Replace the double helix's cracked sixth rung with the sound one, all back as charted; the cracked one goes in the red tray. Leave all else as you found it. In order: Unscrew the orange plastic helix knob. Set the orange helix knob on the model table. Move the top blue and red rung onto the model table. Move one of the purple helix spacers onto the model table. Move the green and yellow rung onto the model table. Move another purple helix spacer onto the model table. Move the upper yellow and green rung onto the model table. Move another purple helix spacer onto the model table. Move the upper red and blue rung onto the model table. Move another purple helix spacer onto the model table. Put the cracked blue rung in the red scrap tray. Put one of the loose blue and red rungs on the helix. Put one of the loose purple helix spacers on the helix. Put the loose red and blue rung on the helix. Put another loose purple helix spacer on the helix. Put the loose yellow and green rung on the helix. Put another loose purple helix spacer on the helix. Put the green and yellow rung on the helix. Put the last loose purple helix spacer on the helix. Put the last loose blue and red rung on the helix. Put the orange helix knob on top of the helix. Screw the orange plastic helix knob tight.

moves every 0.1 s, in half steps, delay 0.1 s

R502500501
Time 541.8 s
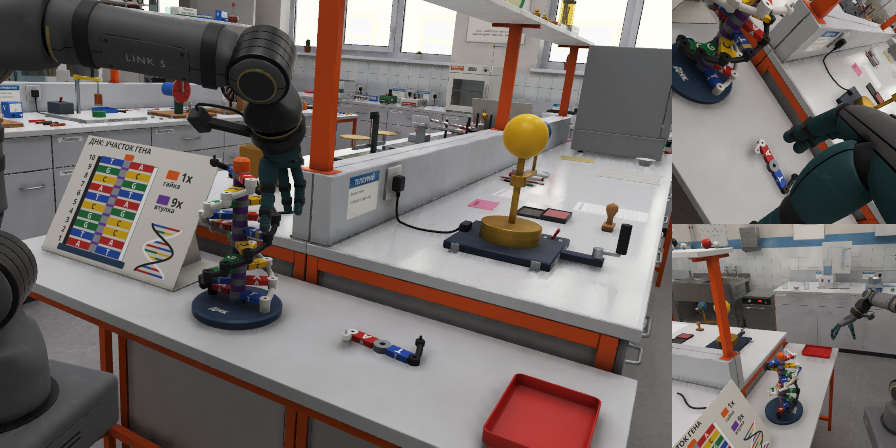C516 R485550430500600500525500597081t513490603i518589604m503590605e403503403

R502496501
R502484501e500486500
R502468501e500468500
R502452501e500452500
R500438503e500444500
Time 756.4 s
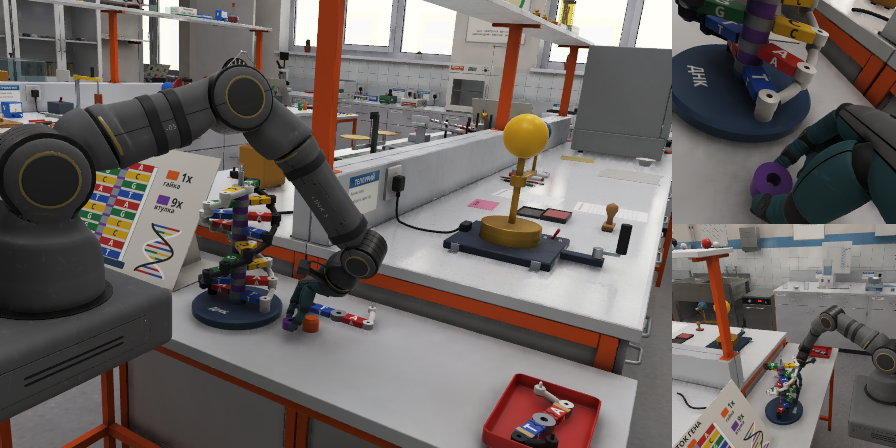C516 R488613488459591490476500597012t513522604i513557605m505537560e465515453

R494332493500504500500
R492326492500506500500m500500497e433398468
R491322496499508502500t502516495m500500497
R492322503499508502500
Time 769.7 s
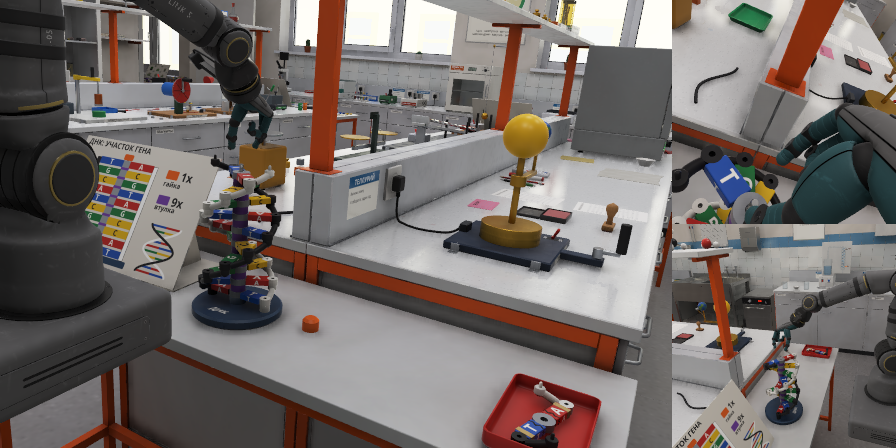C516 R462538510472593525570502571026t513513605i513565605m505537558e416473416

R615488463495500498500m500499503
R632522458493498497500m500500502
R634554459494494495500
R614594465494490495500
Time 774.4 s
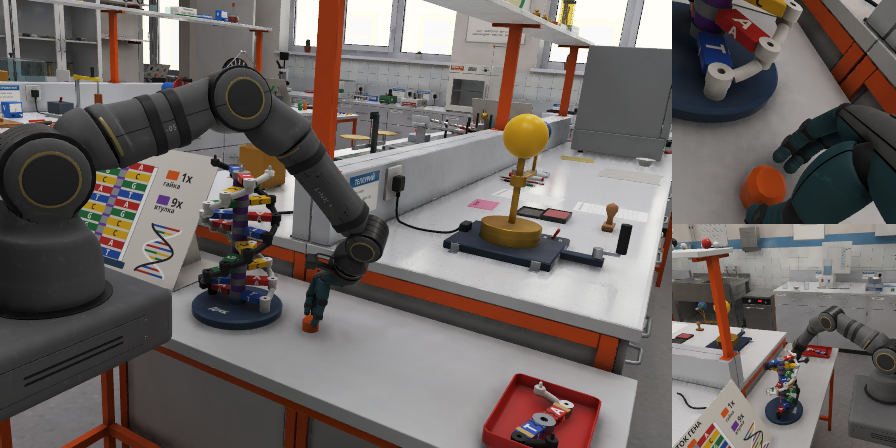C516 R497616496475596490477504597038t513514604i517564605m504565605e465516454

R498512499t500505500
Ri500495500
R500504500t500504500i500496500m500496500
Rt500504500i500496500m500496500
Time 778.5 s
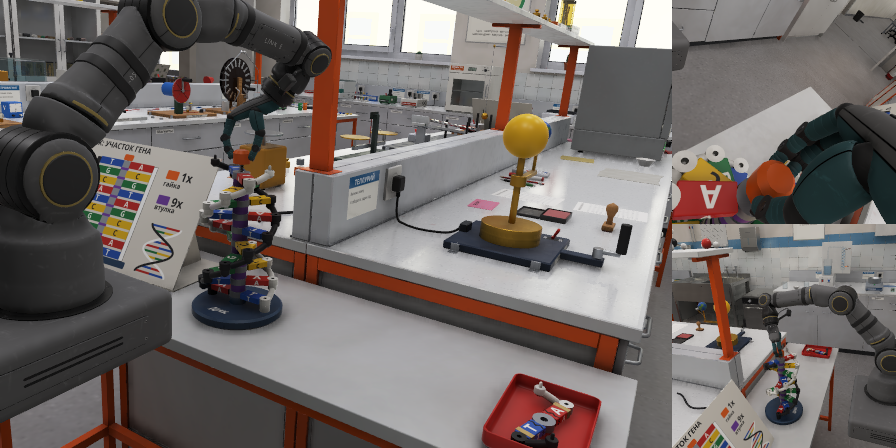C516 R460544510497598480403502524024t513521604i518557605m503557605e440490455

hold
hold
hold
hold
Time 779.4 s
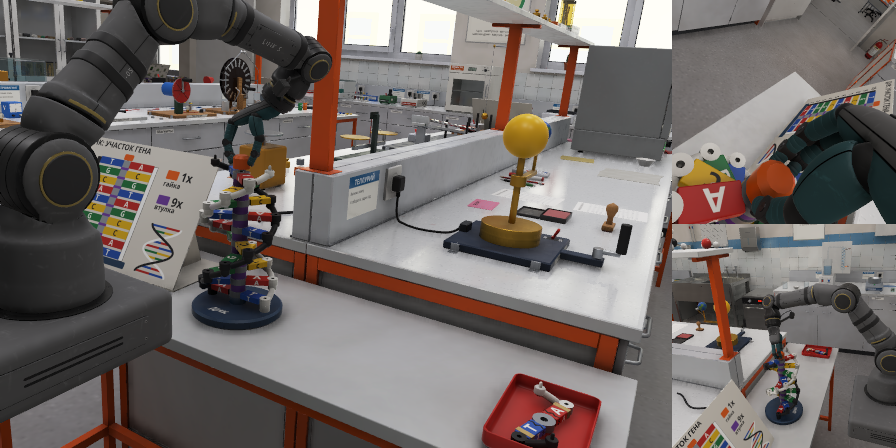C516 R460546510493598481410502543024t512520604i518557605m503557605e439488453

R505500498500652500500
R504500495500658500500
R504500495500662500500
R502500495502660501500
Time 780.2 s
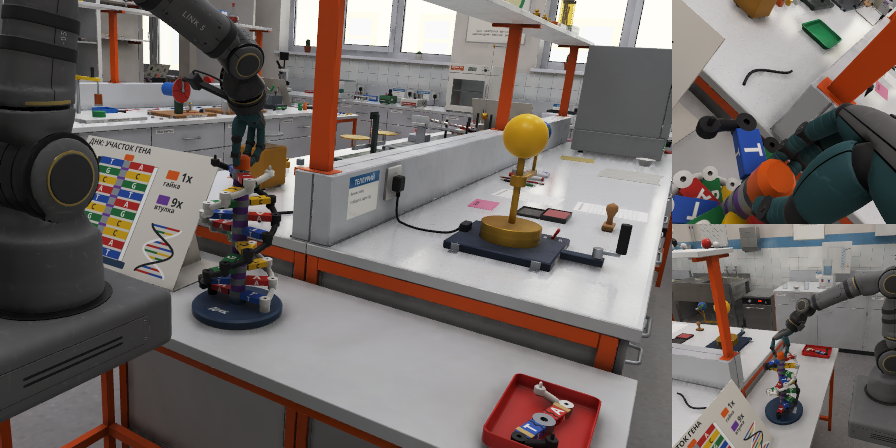C516 R460547510481598506544503590024t512521604i518557605m503557605e419473423

R499500497501594498500
R499500497501592498500
R499502497501596498500
R499500497499612497500
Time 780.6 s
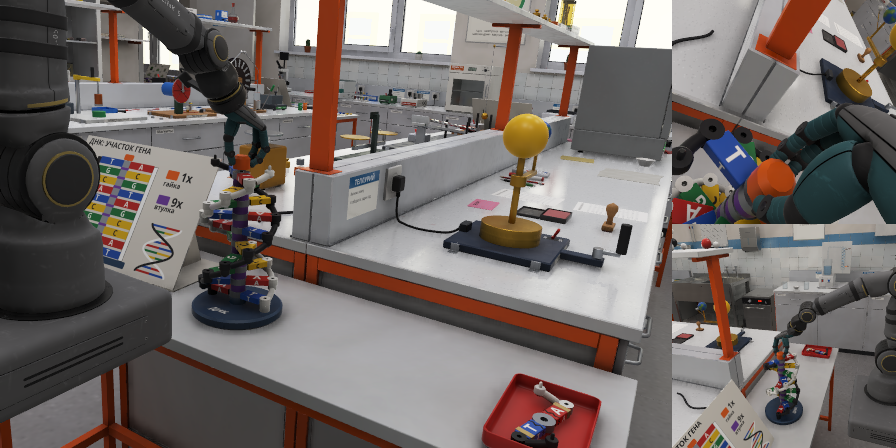C516 R459547510486598515583503556024t512522604i518558605m503557605e415473419

R500500500499630497500
R500500500499646497500
R500500500500656496500
R499500502498662495500
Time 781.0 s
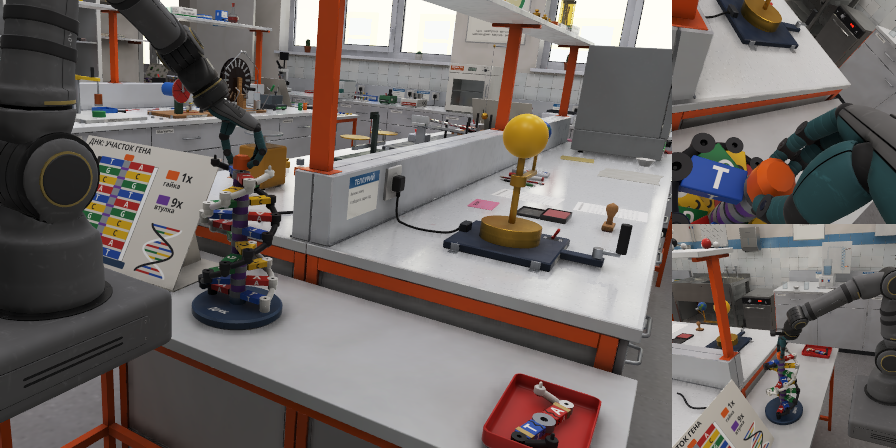C516 R459547510498598520599504490023t512522604i518558605m503557605e417473426

R499500502497660497500t502511497i499490497m501496499
R499500502496646498500t501504499i500497499m500499500
R499500502496624498500t501500500i500501500m500501500
R500500500496586498500t501500500i500502500m500502500
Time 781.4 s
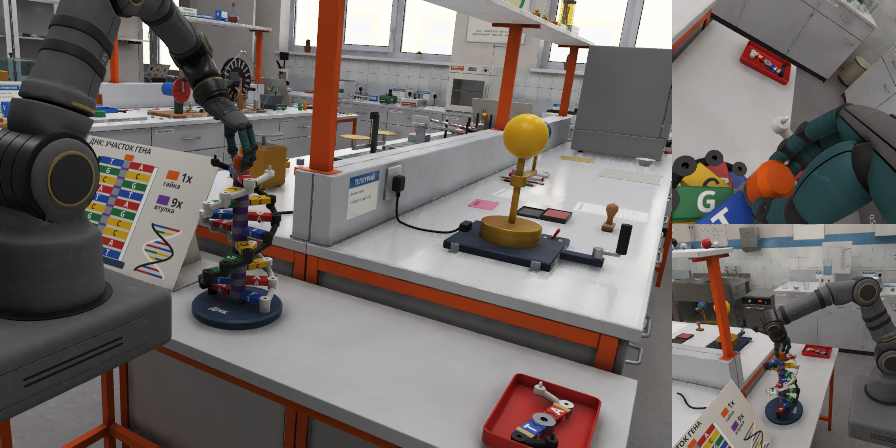C516 R460547510515598515559503420025t511520604i518557605m503557605e425480445

R500500500497542501500t501499500i500503500m500503500
R502500496499488502500t501499500i500503500m500503500
R504500495500440504500t501495500i500506500m500506500
R505498494499398506500t501494500
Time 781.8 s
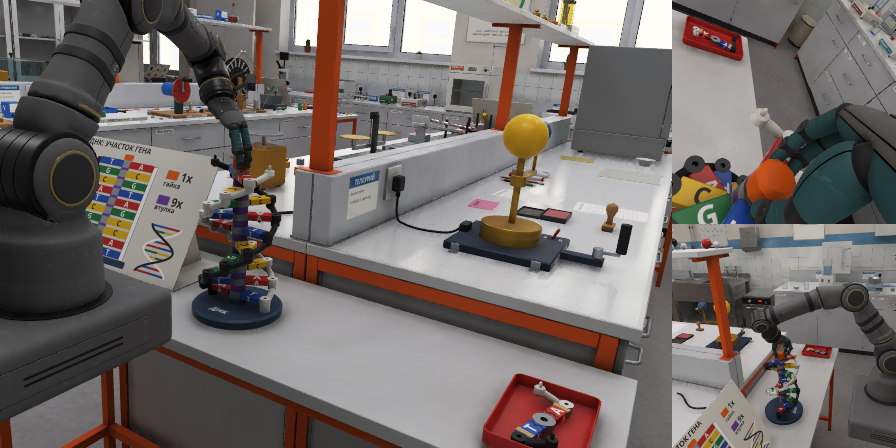C516 R460547510517598511542503409030t512518604i518561605m503560605e428485453

R504498495499370506500t501495500
R504498495497352507500t501498500
R504498495495346506500
R505498498495344506500
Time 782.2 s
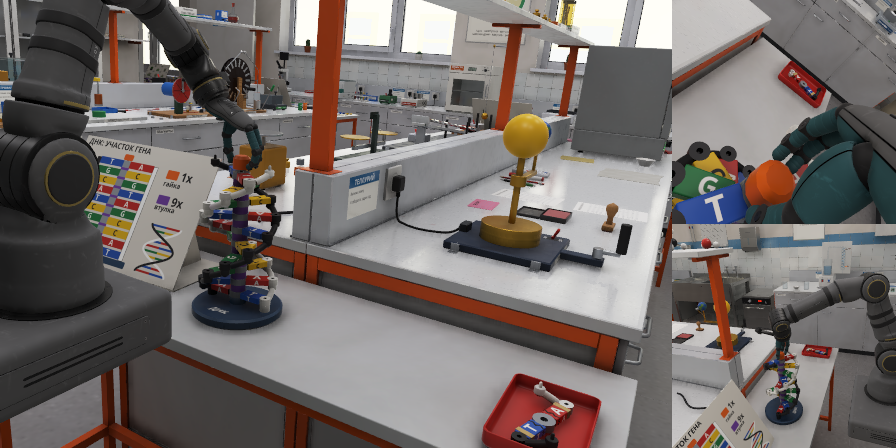C516 R460547510503599517590505456039t513513604i518565605m503565605e423477439

R504498500494346504500
R506496501497356503500
R505496502497366501500
R507496503498376499500
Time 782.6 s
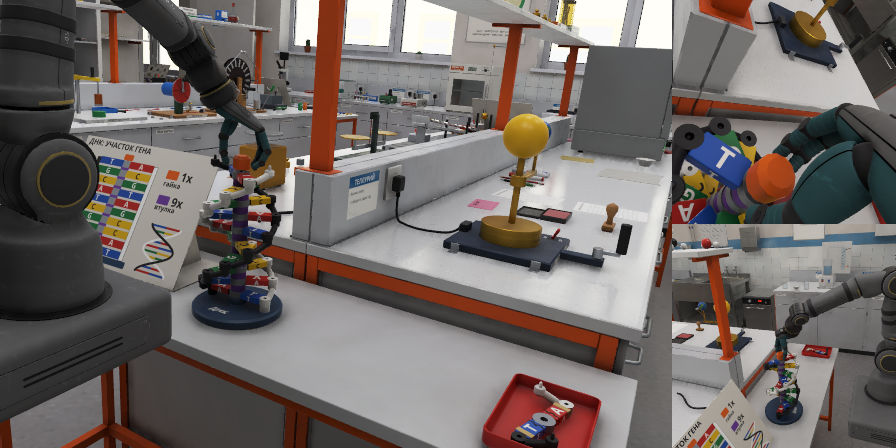C516 R459547509487599508593509536039t513513604i518565605m503565605e417473425

R508496506498380499500
R508496506496380498500
R506496507497372497500
R503496508497360497500
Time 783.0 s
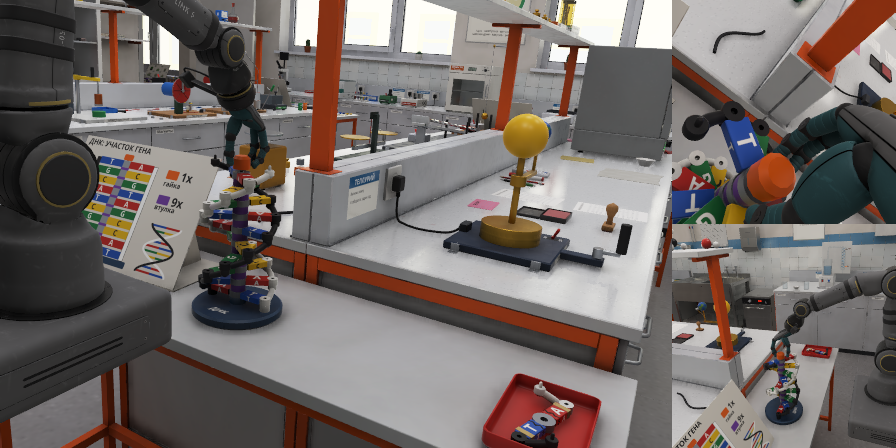C516 R460547509486599496552511585039t513513604i518565605m503565605e417473423

R500496509498350495500
R499496508498344495500
R498498505500342496500
R497498503500340496500
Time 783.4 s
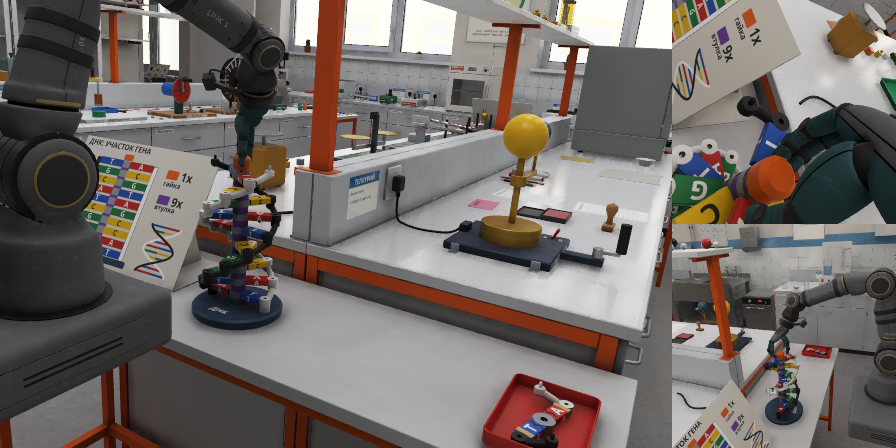C516 R460547510497599486477513596039t513513604i518565605m503565605e424475430

R496500500502342495500
R496500498502342495500
R497500497502342495500
R500500496504344495500t500501500i500499500
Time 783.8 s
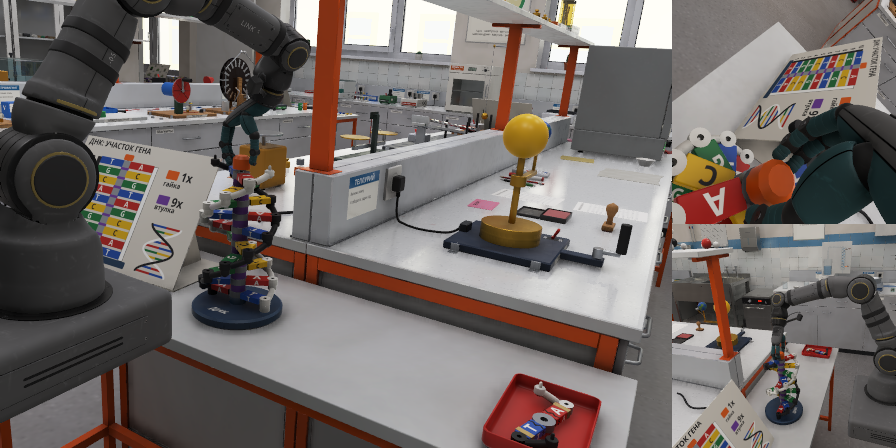C516 R460547510512599490412515545039t513513604i518565605m503565605e434480441

R500500496504356495500t500505500i500495500m501496500
R502500496505372498500
R502500496503408499500t500505500i500495500m500496500
R501500498502446501500t500504500i500495500m500496500
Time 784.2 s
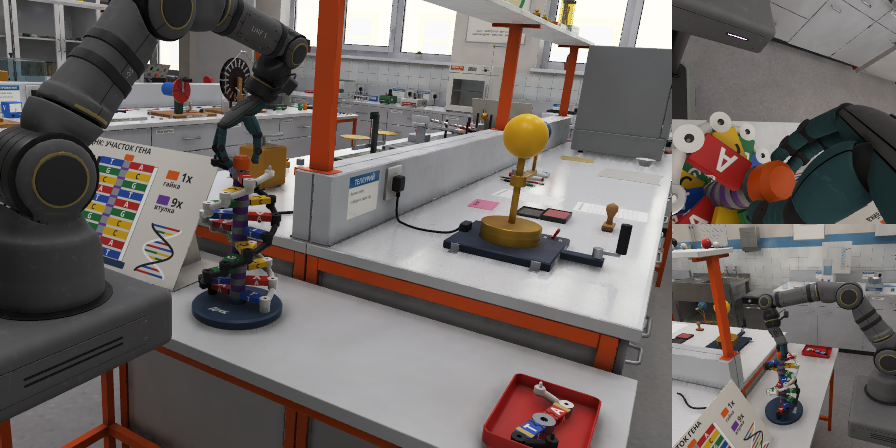C516 R460547510516599505406517472032t513517604i518561605m504562605e439486449

Ri500495500m500496500
Rt500499500i500495500m500496500
Ri499500500m500496500
Rt500505499i499497499m500499500
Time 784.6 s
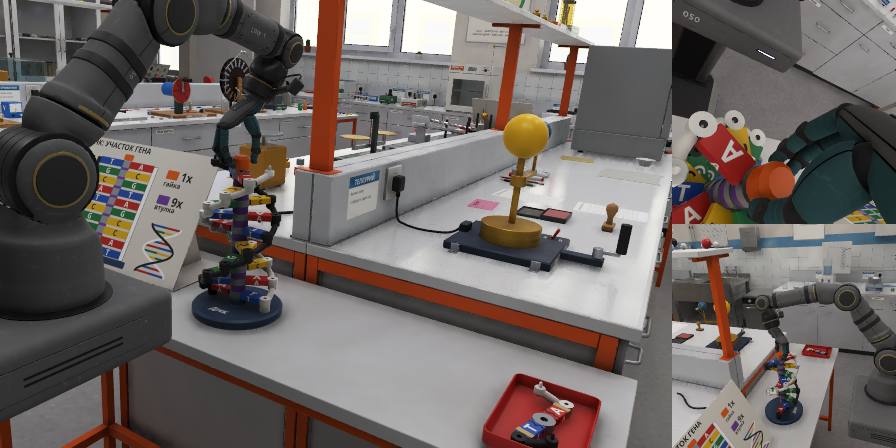C516 R459547510515599507411517457028t513517604i518558606m503558605e440488451

Rt500513498i499493498m500499499
Rt500515497i500491498m500498499
Rt500512498i500493498
Rt501512497i500491498m500496499
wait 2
R500500500501534498500t501513497
R499500502501570498500i499491498
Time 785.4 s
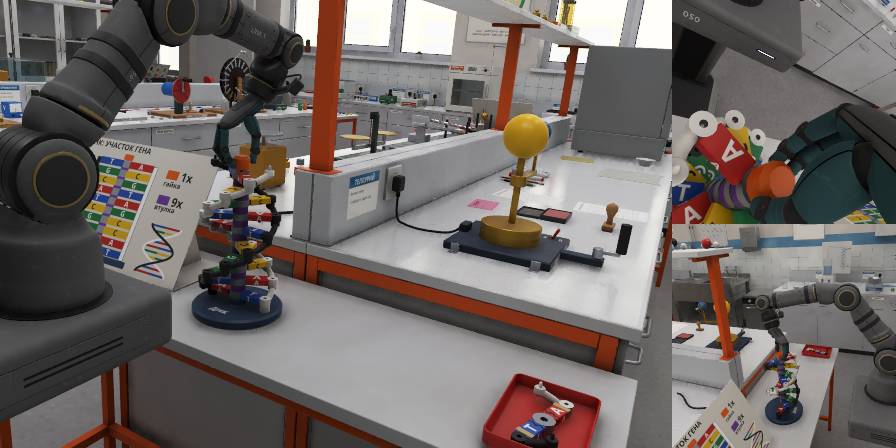C516 R460547510515599507411517458025t513520604i518557605m503558605e440488451

R499498502501610498500
R500498504500636500500t501514497i499490498
R500498504500650500500
R502500505502658501500t501515496i499489497m500496499
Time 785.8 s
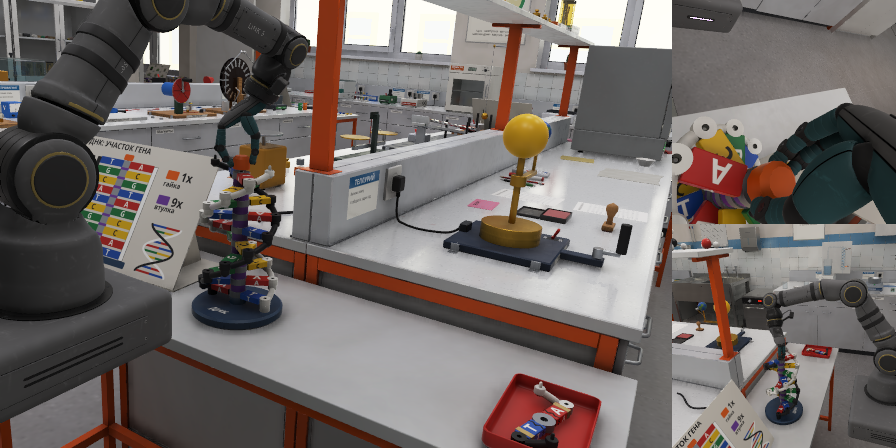C516 R459547510518598498402518513025t513519604i518557606m503558605e438484446

R503500503502660501500t502516496m500495499
R505500504502662501500
R505500502502662501500
R507500503502660501500
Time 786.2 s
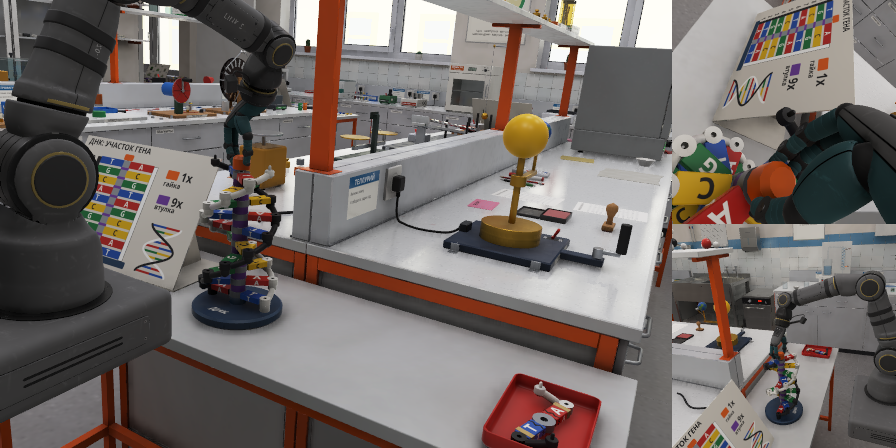C516 R459547510510598485447518583025t513519604i518557605m503557605e429477436

R508500501502656501500
R507500499502652501500
R507500499500648500500
R505500498501646498500
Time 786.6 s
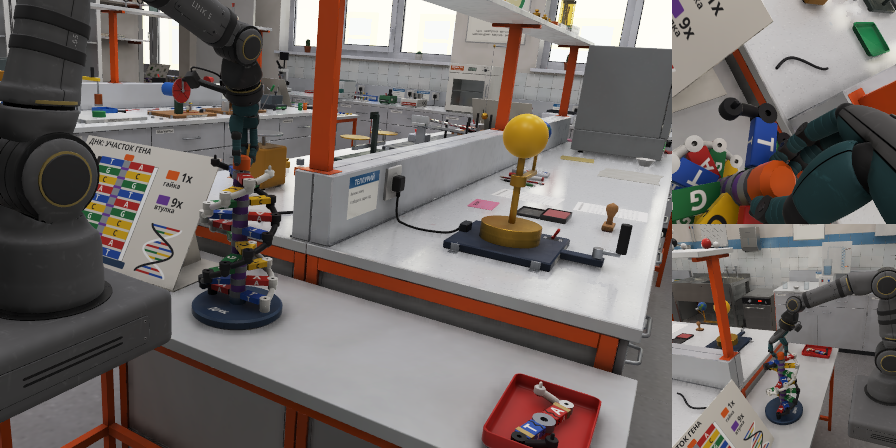C516 R459547510495598482527518595025t513520604i518558606m503558605e421474428

R505500498501648498500
R506500496499654497500
R506500496499658497500
R506500496499662497500
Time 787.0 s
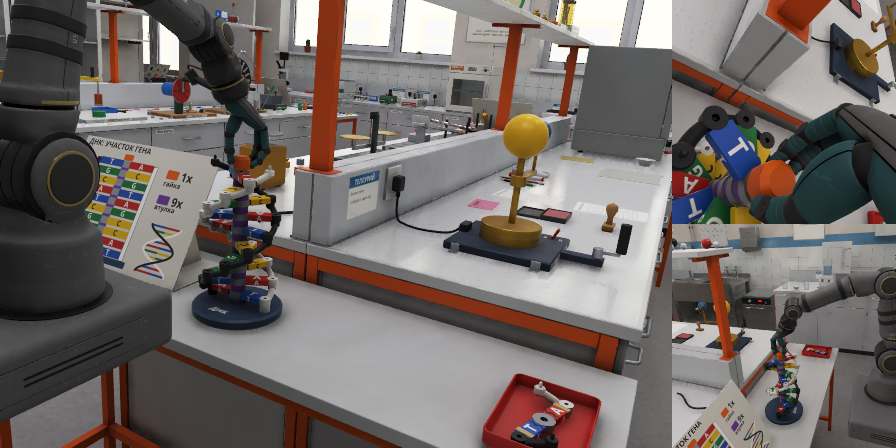C516 R459547511483598492587519546025t513520604i518558606m503558605e419474428

R504500495497664497500
R502500495497664497500
R502500495496662498500
R501500494496662498500t501515496
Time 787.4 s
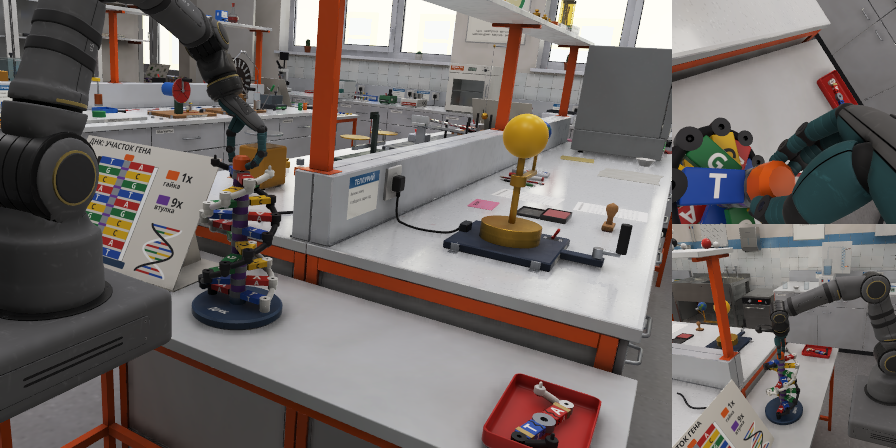C516 R460547511483598508591519462025t513520604i517558605m503557605e422477439

R501500494498650499500t500507499i500495499m500498499
R498500495498634499500t500501500i500501500m500501500
R499500497498600499500t500499500
R499500497t501499500i500502500m500502500
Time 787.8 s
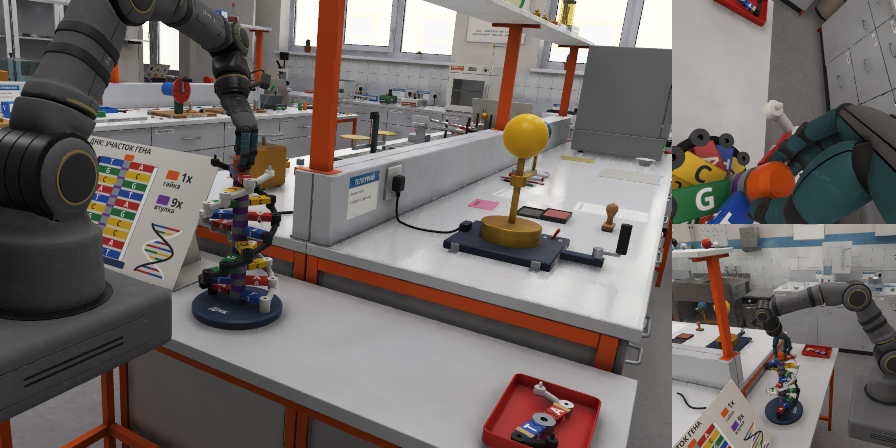C516 R460547510494598517536518409027t512518605i518558606m503558605e426483451

R501500498500506500500t501499500i500503500m500503500
R503500499500456500500t501497500i500504500m500504500
R504498502500410500500t500495500i500506500m500506500
R504498502500374500500
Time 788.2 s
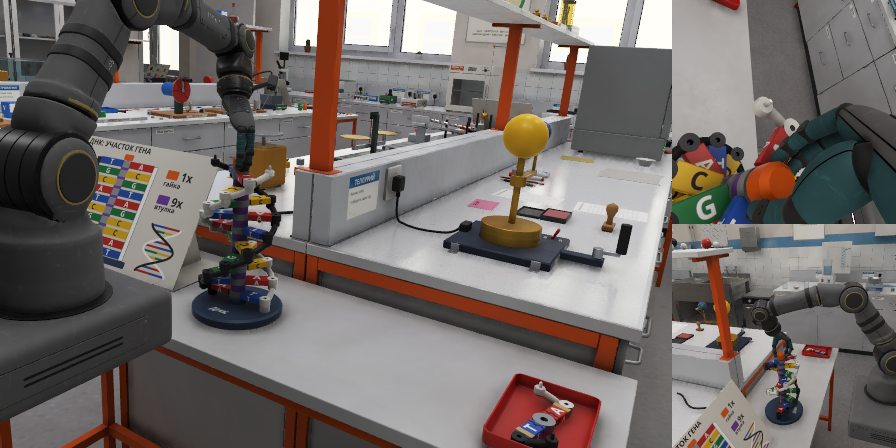C516 R460547510494598517533518407033t513516605i518562606m503561605e426484453

R503498503500354500500t500498500
R501498503500344500500m501501500
R501498503500340500500
R501498503500338500500i500499500
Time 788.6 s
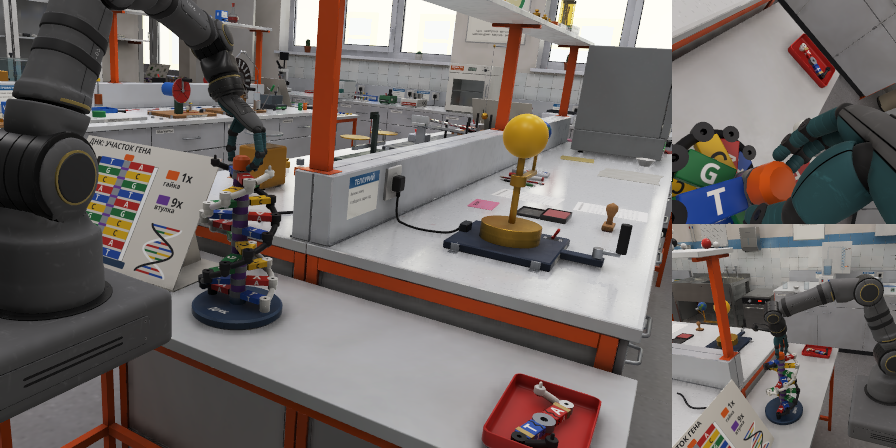C516 R460547510484598508588518457040t513513605i518566606m503565605e423479444

R498498504501338498500
R498498504501338498500
R499498502501342498500
R499498502501346498500
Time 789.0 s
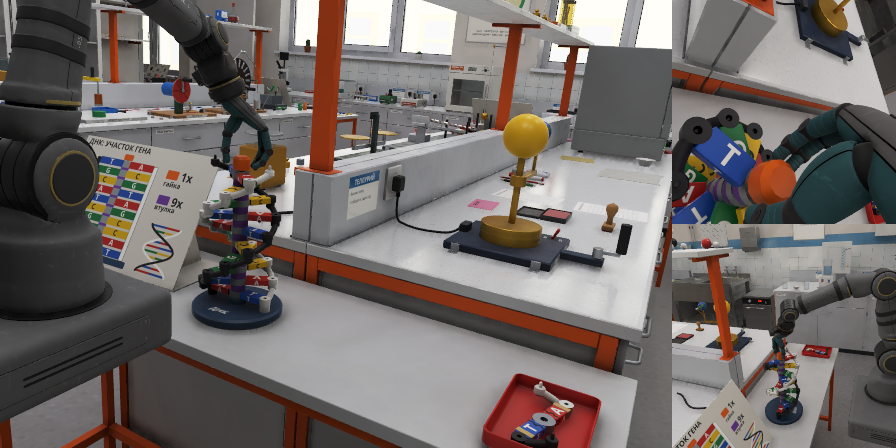C516 R459547511483598492589519541039t513513605i518565606m504565605e420474431

R502498501503350499500
R502498501504352500500
R502498501504352500500
R501498503504348502500
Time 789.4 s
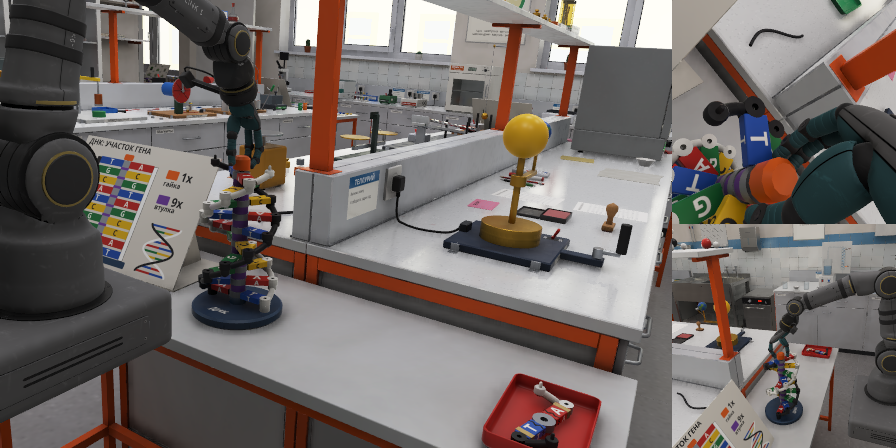C516 R459547510495598482532519593039t513513605i518565606m504565605e420474427

R498498504504344502500
R498496504503340503500
R497498501503338503500
R498498499500338504500
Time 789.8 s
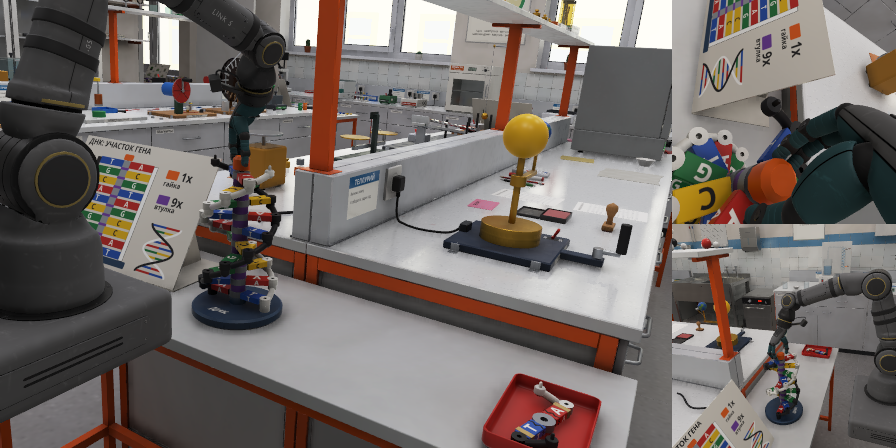C516 R459547510510598484452519586039t513513605i518565606m504565605e426476433

R500500496500338504500
R502500496500338504500
R502500495501342503500t500504500i500495500m500496500
R502500496499358502500t500505500i500494500m500495500
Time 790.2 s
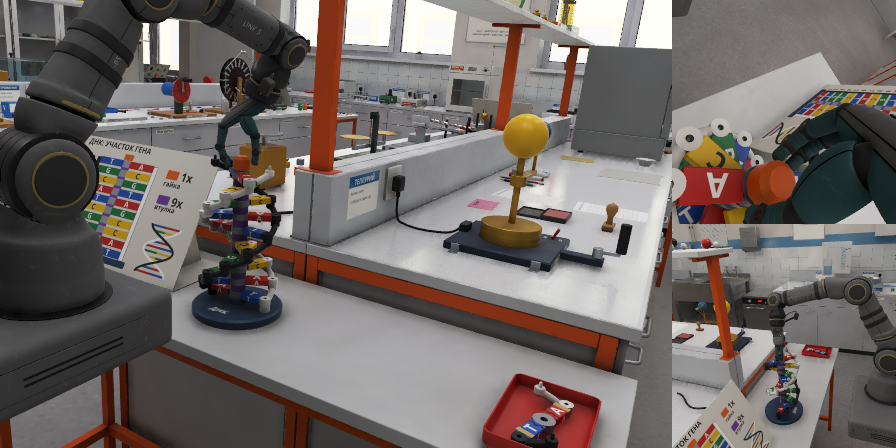C516 R459547510518598497403518517039t513513605i518565606m504565605e435482444

R502498496499384502500t500505500i500494500m500495500
R501498498497426501500t500505500i500494500m500495500
R503498499500460500500t500505500i500494500m500495500
Rt499500500i500499500m500495500
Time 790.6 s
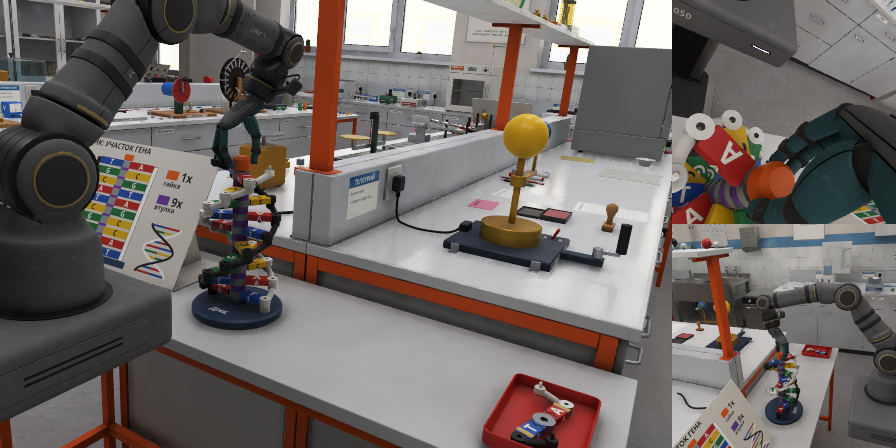C516 R460547510516598507410517460028t513518605i518559606m504559605e439487451

Rt499503499i500497499m500499500
R502500501500500500500t500509498i500493498m500498499
Rt500514496i500490497m500497498
Rt500513497
Ri499490498m500496499
hold
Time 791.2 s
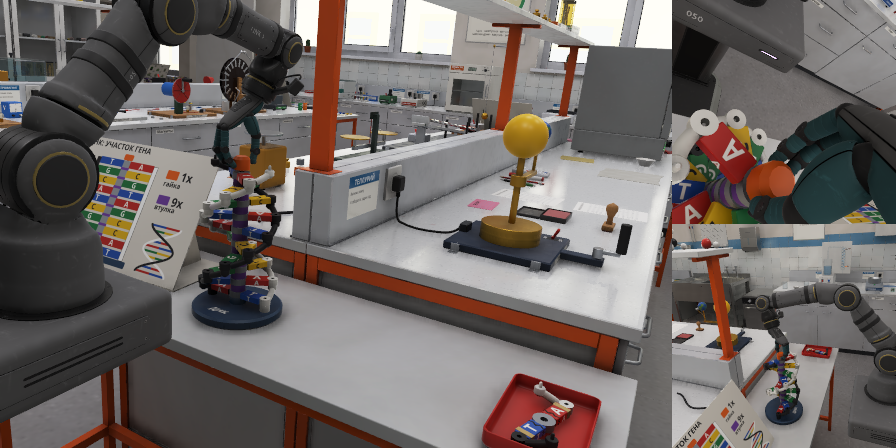C516 R460547510515598508412517456026t513520604i518558606m503558605e439488451

Rt500513497
Ri499489497
Rt501514497
R500500500500510500500
R500500500500540500500
R499500502500578500500t501515496i500489497
R501500503500614500500m500496498
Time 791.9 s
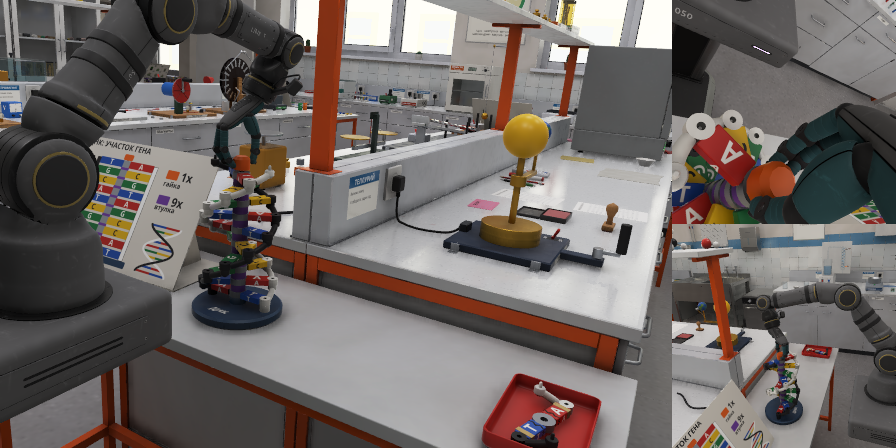C516 R460547510516598506408517466025t513519605i517557606m503558605e439487451

R500500504500640500500
R502500505500654500500t501512498i499491498m500497499
R502500505500660500500t502513497i499490497m500496499
R504500506500662500500t502515496i499489497
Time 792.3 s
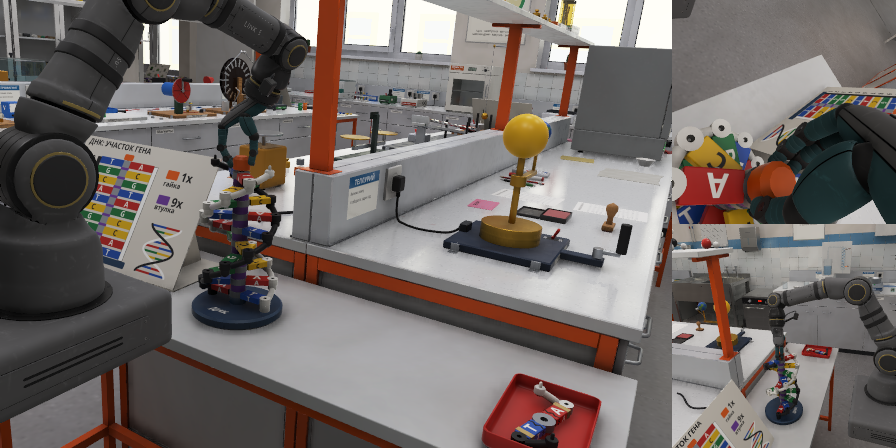C516 R459547510517598493409518536025t513519605i518557606m503558605e436482444

R505500504500662500500t502517496i499488497m500495499
R507500503502662501500
R508500501502660501500
R508500501503656499500t502517495i499488496
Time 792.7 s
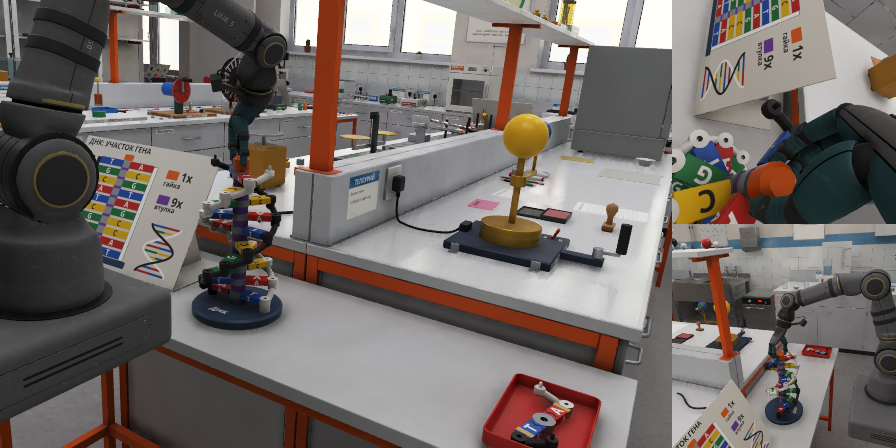C516 R459547510506598482470519593025t513520605i518557606m503558605e427476434

R507500499503652499500
R507500499503648499500
R507500499501644498500
R507500499501646498500
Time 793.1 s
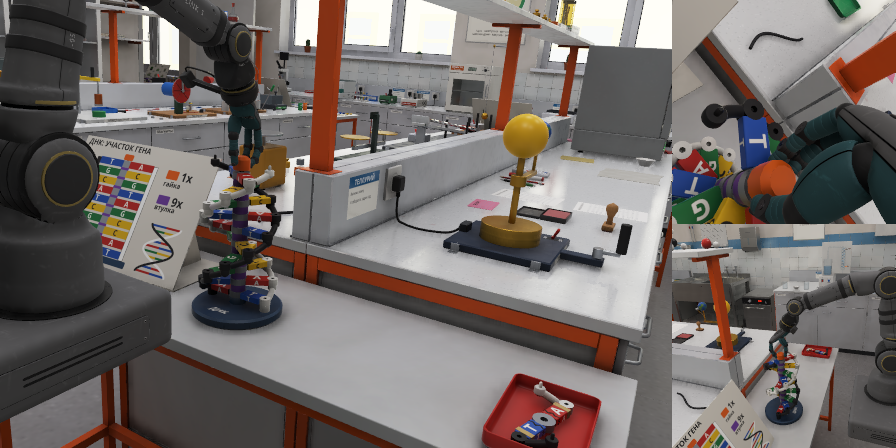C516 R459547510491598484548518586025t513521604i518558605m503558605e420474427

R506500496499652497500
R506500496499658497500
R506500496499662497500
R505500493497664497500
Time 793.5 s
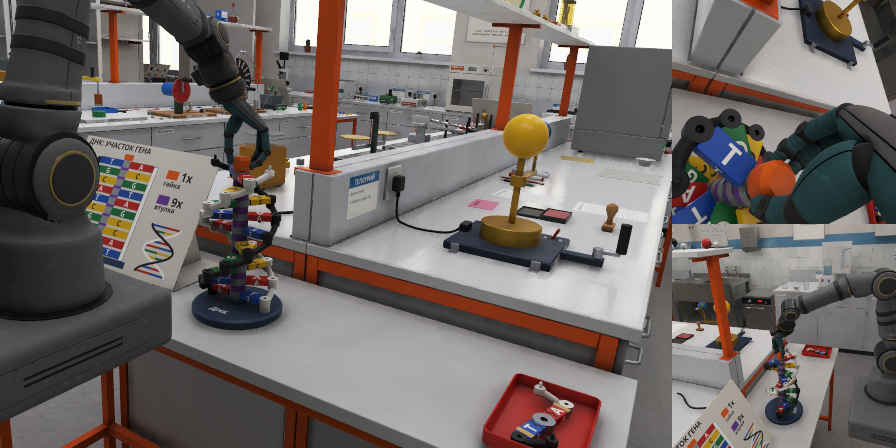C516 R460547511481598496595519524025t513521604i518558605m503558605e420474431

R503500493497664497500
R502500495498664499500
R501500494498662499500t502515496i499489497
R498500495498650499500t501507499i499495499m500498499
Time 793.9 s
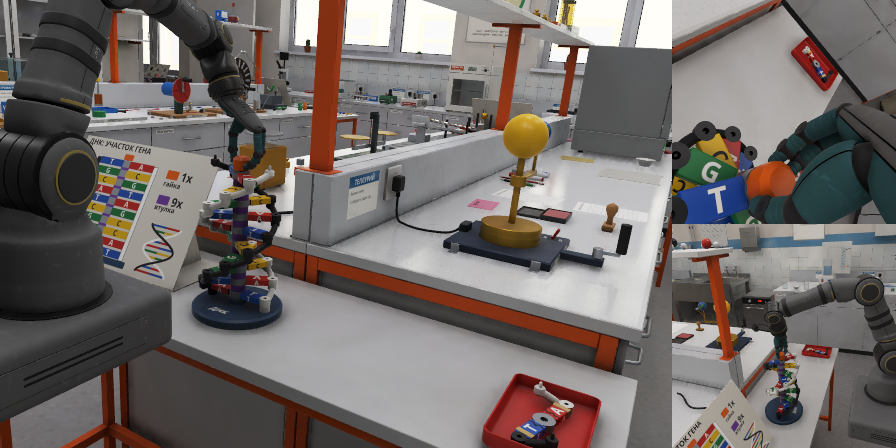C516 R460547510485598511578518441025t513520604i518557605m503557605e423479443

R498500495498632499500t501500500i500501500m500501500
R499498497498596499500t500499500
Rt500499500i500502500m500502500
R501500498500500500500t500498500i500502500m500503500
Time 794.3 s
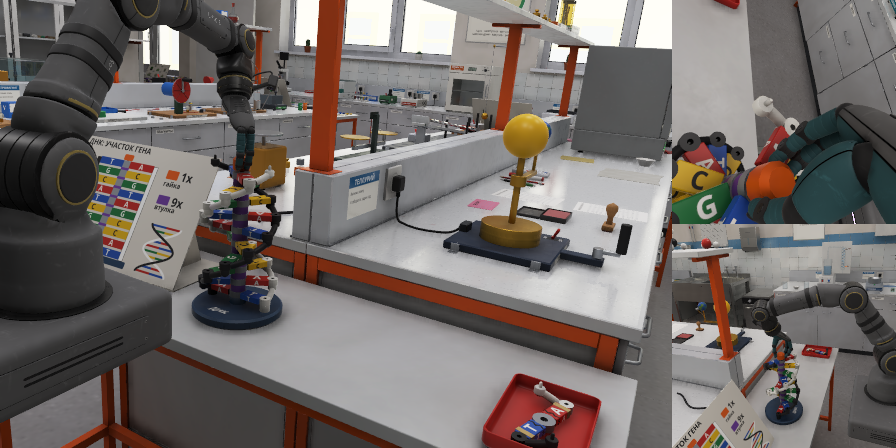C516 R460547510496598517524518404028t513518605i518558605m503558605e426484453

R503500499500450500500t500496500i500504500m500504500
R502500501500404500500t500495500i500506500m500506500
R504498502500370500500t500497500
R503498503500350500500i499503500
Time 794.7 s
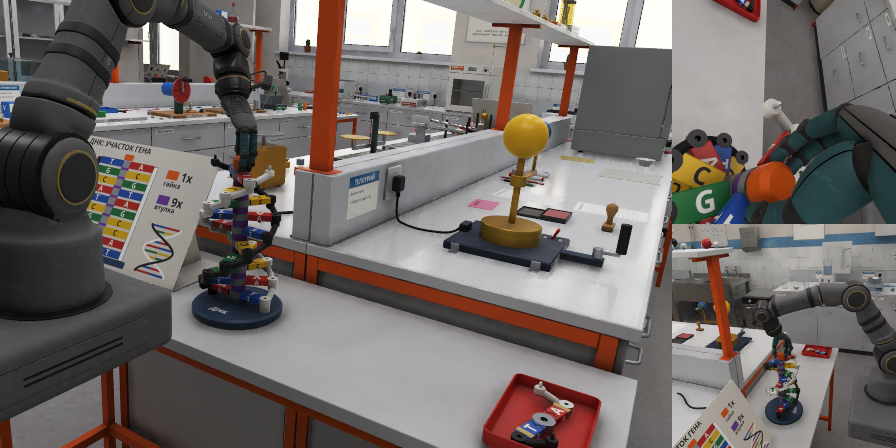C516 R460547510492598516547518414037t513514605i518563605m503564605e426483452

R503498503500342500500
R500498504500338500500
R501498503501338498500
R498498504501338498500
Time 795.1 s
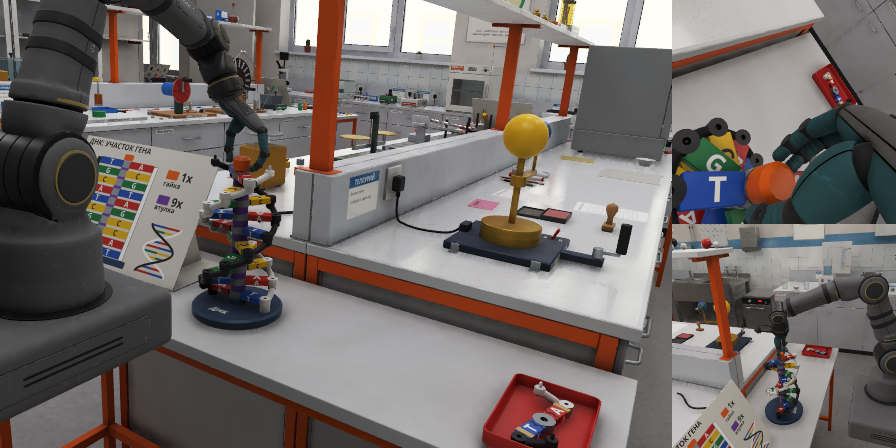C516 R460547511482598504596519479039t513514605i518565605m503565605e422477440

R499498502501338498500
R499498502501342498500
R499498502503348499500
R502498501503354499500
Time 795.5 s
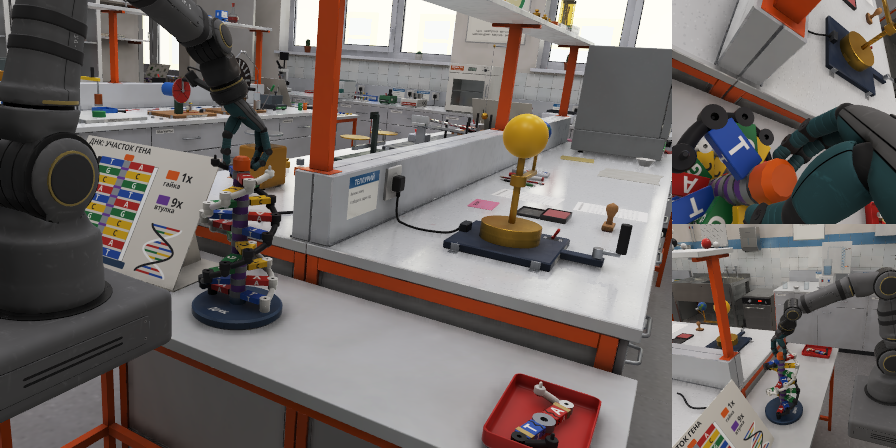C516 R459547510485598488578519560039t513514605i517565605m503565605e419474429

R502498501503356499500
R502498501503354499500
R499498502504348502500
R499498502503342503500
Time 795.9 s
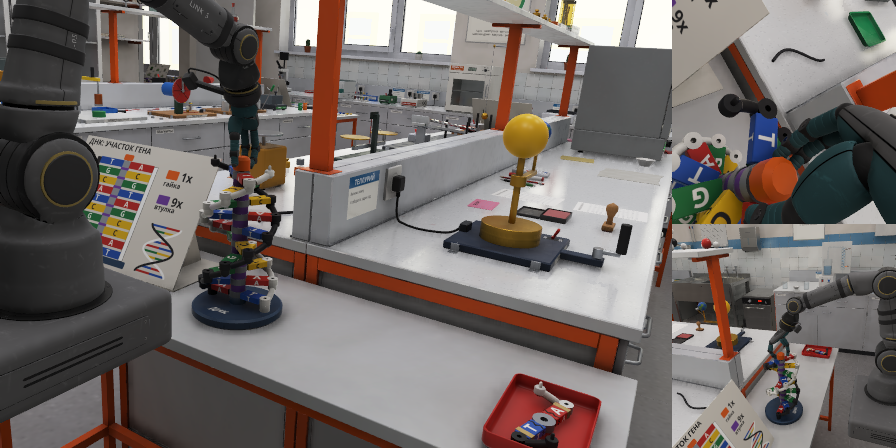C516 R459547510499598481512519597039t513514605i517565605m503565605e421474428

R499496502503338503500
R497498501502336505500
R498498499502336505500
R499498497500336504500e567544565
